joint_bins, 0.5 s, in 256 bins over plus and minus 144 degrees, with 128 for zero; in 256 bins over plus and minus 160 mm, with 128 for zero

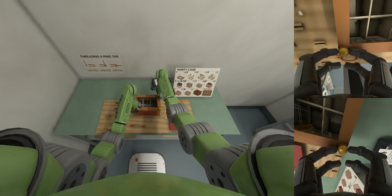R joints -9 39 6 49 138 114 135, 636 -124 134, 2 -7 -100, 96 28 0, 22, tips 19 -20 131, 18 19 131, -18 13 129, -18 -13 129. L joints -12 -1 34 74 125 142 -138, 474 112 132, -7 0 -100, -8 -100 0, 22, tips 19 20 131, 18 -18 131, -18 -12 129, -18 12 129. Torso joints 840. Base. Head 0 56. Camera 106 0 875, 56 0 -83, 0 -100 0

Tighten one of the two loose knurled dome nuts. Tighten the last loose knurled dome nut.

128 127 131 126 132 124 79 59 128 125 128 128 130 127 128 134 129 128 123 129 128 132 119 135 131 127 182 59 128 130 128 128 125 128 128 122 129 128 134 129 128 128 128 128 128 128
